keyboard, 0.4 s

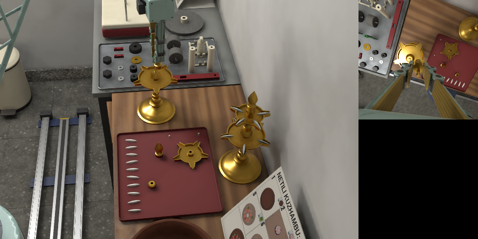R -55 964 1194, 0 100 -1, 31 -1 -95, 28. Camera 1283, 1 74 68, 100 -2 0

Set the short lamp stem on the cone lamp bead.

> a11 f25 w28 q13 x28
